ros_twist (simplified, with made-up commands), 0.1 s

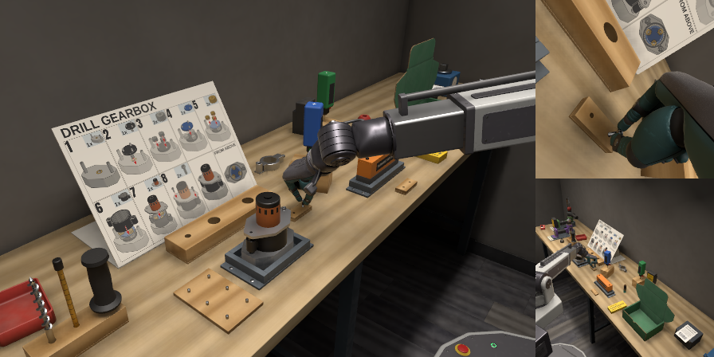R 678 101 35, -13 -32 -94, 93 -37 0, 0, tips 16 42 122, 16 62 122, 7 35 81, -8 29 70, -17 31 61. Base. Camera 470 971 575, 29 -83 -48, -95 -32 -1

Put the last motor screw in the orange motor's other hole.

twist: {linear: {x: 0.003, y: 0.001, z: 0.157}, angular: {x: -0.05, y: -0.01, z: 0.00}}
gripper: {position: 0.000}
thumb: {thumb_x: 0.000, thumb_y: 0.000, thumb_z: 0.000}
index: {index_x: 0.000, index_y: 0.000, index_z: 0.000}
middle: {middle_x: 0.000, middle_y: 0.000, middle_z: 0.000}
ring: {ring_x: 0.000, ring_y: 0.000, ring_z: 0.000}
little: {little_x: 0.000, little_y: 0.000, little_z: 0.000}
cmd_vel: {linear: {x: 0.000, y: 0.000}, angular: {z: 0.00}}
